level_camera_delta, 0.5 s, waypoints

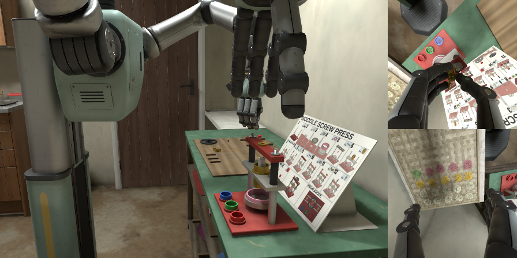R 81 30 313, 0 100 0, -1 0 100, 126, tips 0 -75 145, 23 74 147, 0 74 147, -23 74 147. L 190 193 932, 0 100 1, 61 0 79, 13, tips 0 15 144, 23 -8 145, 0 -16 147, -23 -13 146. Base. Camera 469, 0 22 98, 100 1 0

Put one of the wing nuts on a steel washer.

R500500500 L502507506499500500487t500492498i500499500m500512495r500505498 B500500500
